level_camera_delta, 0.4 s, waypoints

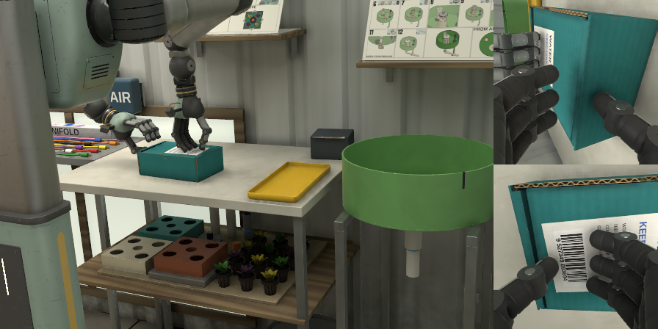R -180 459 1839, 8 100 -5, -87 9 49, 27, tips 0 -24 145, 23 21 146, 0 20 145, -23 16 145. L -330 467 1931, 78 43 -46, -38 90 22, 29, tips 0 24 145, 23 -23 147, 0 -23 147, -23 -24 147. Base. Camera 1371, -2 28 96, 100 6 0

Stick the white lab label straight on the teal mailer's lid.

R466503517499501500507t500500500i500504501m500506502r500513503 L500500501500500500501t500501501i500500500m500500500r500500500 B500500500
